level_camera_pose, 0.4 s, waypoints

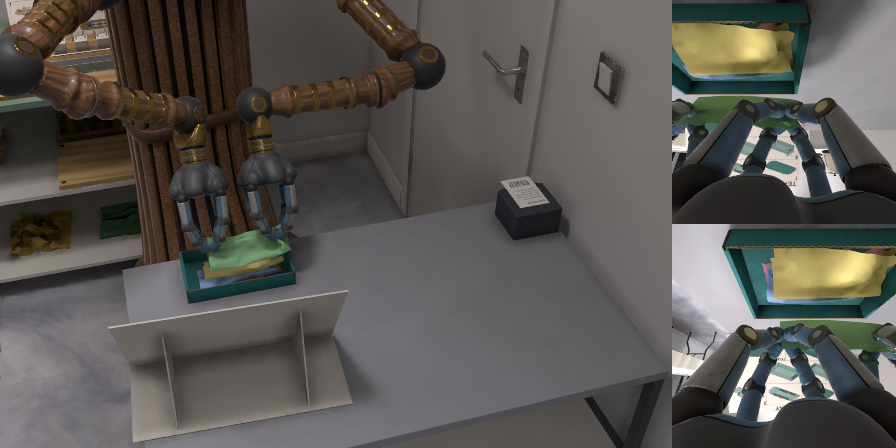R -285 1182 1409, 14 84 -52, 84 -38 -39, 6, tips 0 -12 179, 12 0 179, -1 14 179, -14 0 178. L -141 1181 1447, 15 84 -52, 53 38 76, 8, tips 0 14 178, 12 1 177, -1 -13 178, -12 -1 177. Base. Camera 1296, 0 62 78, 100 1 0
R429795602514584448584462461006t500500500i500500500m500500500r500500500 L465795612515584448553538576008t500500500i500500500m500500500r500500500 B500500500

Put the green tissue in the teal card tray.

R424797599514585449584462460003t500501500i497500499m501498499r501499499 L461796609513585448553538576000t500498499i497499499m501505498r503501499
